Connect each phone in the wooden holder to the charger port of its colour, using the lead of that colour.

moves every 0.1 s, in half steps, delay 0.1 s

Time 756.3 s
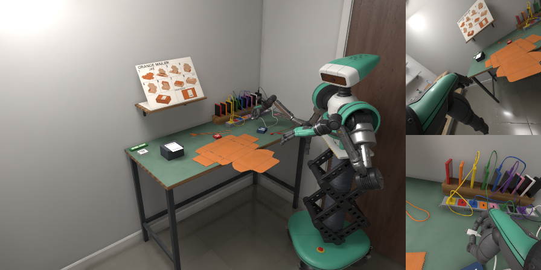C524 R592707774462591486475504597002t518534606i519559607m506545565r490542558l479541553e677708717 L601657555477596514582527451096t515512623i521394624m504394625r487393622l472396602e677686524

R606502572496554495500l500501499
R607502568498554496500t501506498i501495498m500500498r499501498
R609502567500556497500t501506497i501494497l500501499e526504499
R612502564501556496500
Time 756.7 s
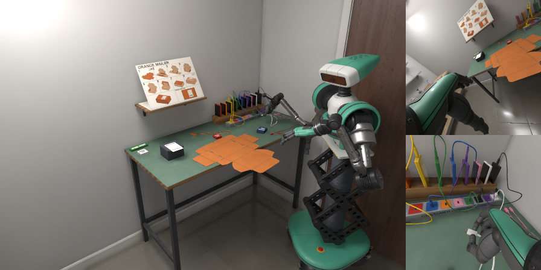C524 R614707789461592500515506599002t518535606i519559607m506545564r490543557l478542552e682710716 L601657555477596514583527451096t515512623i521394624m504394625r487393622l472396602e677686524

R612500561502556497500t501507497l500500499
R614502558502556497500
R615502554504556498500
R616502549507554498500e519500502
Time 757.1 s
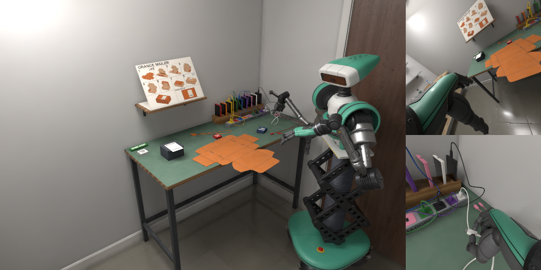C524 R638707802465592516552504585002t518535606i519559607m506545563r489543556l478542551e685710716 L601657555477596514582527451096t515512623i521394624m504394625r487393622l472396602e677686524

R612502547507552498500e518498506
R596500542507546498500e511498508
R568500529504534498500e504498508
R540500517501520498500
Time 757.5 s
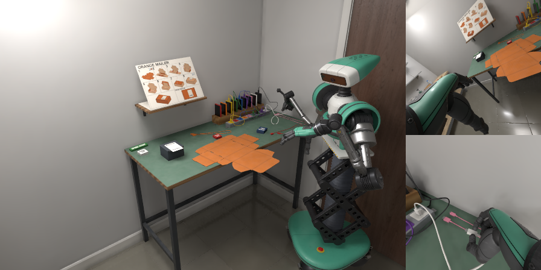C524 R658707811473591530576501565002t518535606i519559607m506545563r489543556l478542551e688710717 L601657555477596514582527451096t515512623i521394624m504394625r487393622l472396602e677686524

R517500508501510498500t500506497i500494498m500501499
Rt500503498i500497499
Ri500497499m500500501r500500501l501500501
Rm500499502r500499501
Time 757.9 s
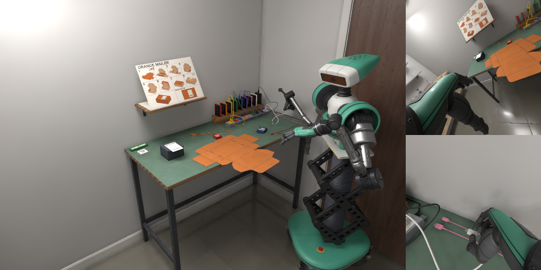C524 R661707812475591532579500561002t518535606i519559608m506545563r490543556l478542551e687710718 L601657555477596514582527451096t515512623i521394624m504394625r487393622l472396602e677686524

Rr500499502l501499502 B502497499
Rm500500502 B509488498
R499502502 B519476496
B526467495
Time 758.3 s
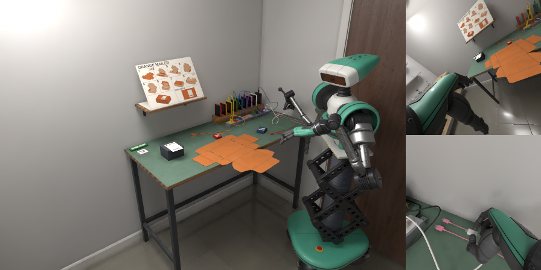C524 R659706815475591533579500561002t518535606i518559608m506545565r490542558l478541553e685710722 L599657559476596515582528450096t515512623i521394624m504394625r487393622l472396602e673686529

B525467495
B518476497
B508490499
hold
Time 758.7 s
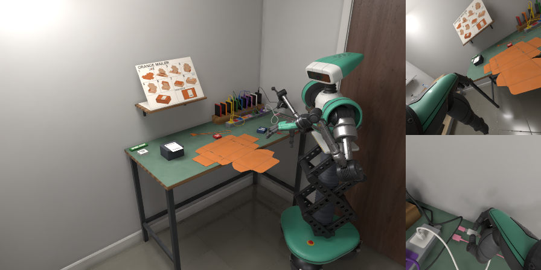C524 R651709830476592531580500560002t518535606i519559608m506545566r490542558l478541553e678710733 L588657575478596514582526449096t515512623i521394624m504394625r487393622l472396602e664686540

hold
hold
hold
hold
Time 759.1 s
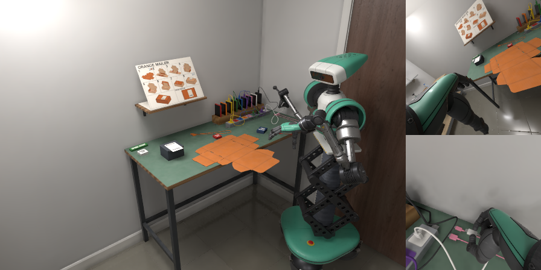C524 R653707827476591532580500560002t518535606i518559608m506545566r490542558l478541553e678710732 L590657571477596515582528449096t515512623i521394624m504394625r487393622l472396602e665686539

hold
hold
hold
hold
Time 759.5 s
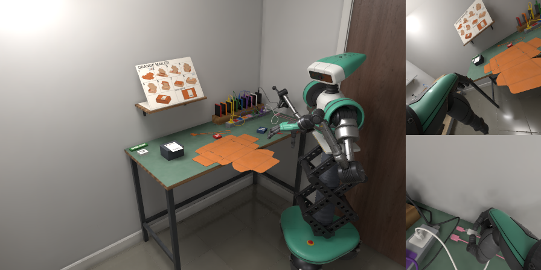C524 R653707827476591532580500560002t518535606i518559608m506545566r490542558l478541553e678710733 L590657571477596515582527449096t515512623i521394624m504394625r487393622l472396602e664686540

hold
R494518508
R492536514
R490548517
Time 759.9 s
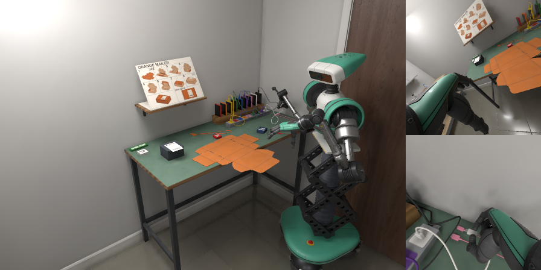C524 R652711829476592532580500560002t518535606i518559608m506545566r490542558l478541553e678710732 L589657572477596515582527449096t515512623i521394624m504394625r487393622l472396602e664686540

R487550518
R489542514
R493528510
R498512503
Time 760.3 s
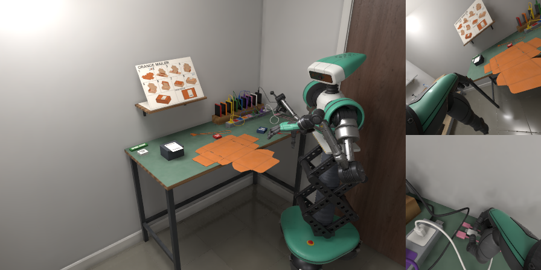C524 R650720832476592532580500560002t518535606i518559608m506545566r490542558l478541553e677710731 L589657572477596515582527449096t515512623i521394624m504394625r487393622l472396602e664686540

hold
hold
R502500501
hold
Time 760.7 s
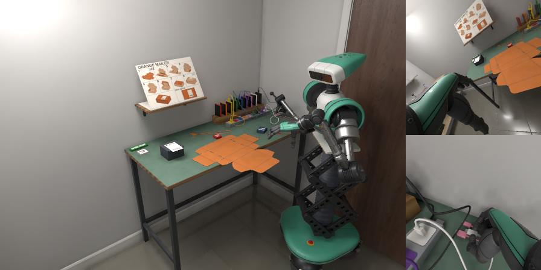C524 R650720832476591532580500560002t518535606i518559608m506545566r490542558l478541553e677710731 L589657572477596515582527449096t515512623i521394624m504394625r487393622l472396602e664686540

R498506506505500504500
R494512508508500506500
R493518510508500506500
R493520510508498506500t501503499
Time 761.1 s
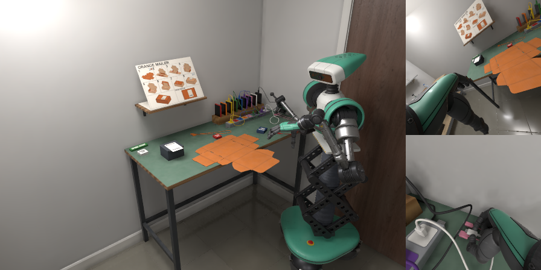C524 R648722833473589536580500560002t518535606i518559608m506545566r490542558l478541553e677711729 L589657572477596515582527449096t515512623i521394624m504394625r487393622l472396602e664686540

R495520506506498505500
R499514502
R500506500
R500502500
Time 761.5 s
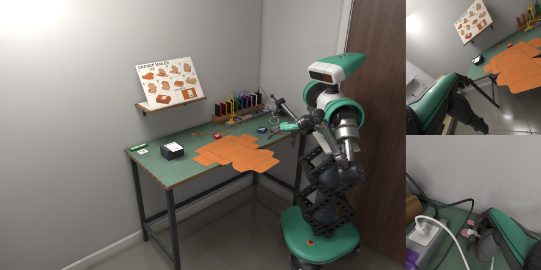C524 R648725834471588538579500561002t519534606i519559608m506545566r490542558l478541553e678711728 L589657572477596515582527449096t515512623i521394624m504394625r487393622l472396602e664686540

hold
hold
R500502500t500502499i500498499m500499501r500500501l500500501
R500506500e507500500
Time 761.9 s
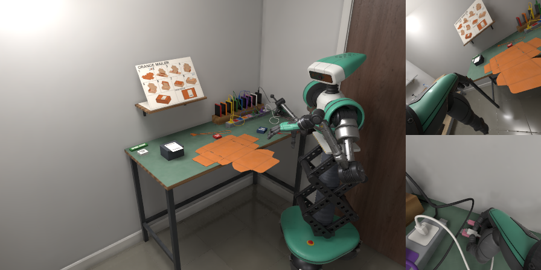C524 R648725834471588538579500561002t519534606i518559607m506545566r490542558l478541553e678711728 L589657572477596515582527449096t515512623i521394624m504394625r487393622l472396602e664686540

R500508500505500504500m500499502r500499502
R500508500508500506500l501499501
R500508500510502507500t500502500
R500508500510502507500t499500500i500500501m500500502r500500501l501499501
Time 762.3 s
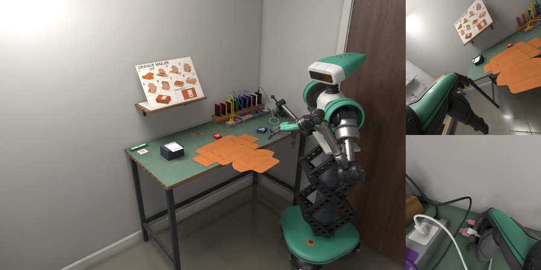C524 R648726834468584543580500560002t519534606i518559607m506543568r490541560l479540554e679712725 L590657571477596515582527449096t515512623i521394624m504394625r487393622l472396602e664686540

R500510500508500506500m500500503r500500502l500500502
R499510502506500505500m500500503r500500503
Rl500500502
hold
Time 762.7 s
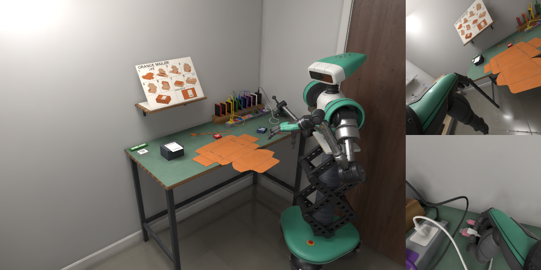C524 R648726834465581547580499560002t518534605i519559607m506543571r490541563l478540556e680713723 L590657571477596515582527449096t515512623i521394624m504394625r487393622l472396602e664686540

R499508502
hold
Rt500502500i500499500m500500501r500499501l501500501
Rt500505499i501496499r500499500l501500500
R499506502t500508497i501493497m500500498r500500497l501500498
R499504502t500509496i501492496m500500497
Rm500500497l500500498
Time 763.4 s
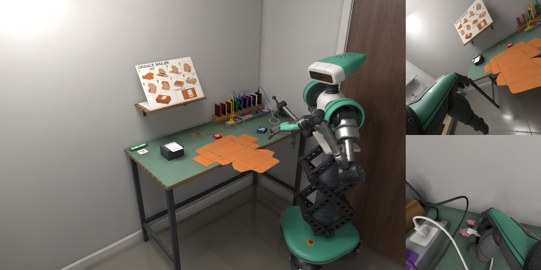C524 R648726834465581547580499560001t518535605i519558607m507543570r490541562l479540556e680713723 L590657571477596515582527449096t515512623i521394624m504394625r487393622l472396602e664686540

R499500502m500500497r500500497l500501498
R499498502m500500497l500501498
R499494502
R500488500t501506498i501494497m500500497r500501497l500501498
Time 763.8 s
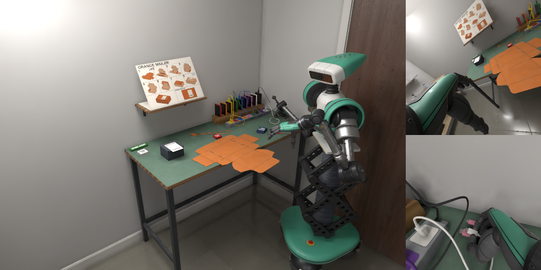C524 R648726835465581547580500560001t518535605i518559607m507543566r490541559l478541554e680713723 L589657572477596515582527449096t515512623i521394624m504394625r487393622l472396602e664686540

R500484500t501503499i501496498l500501498
R500482500m500501498
R500478500t500503499r500501499
R500478500
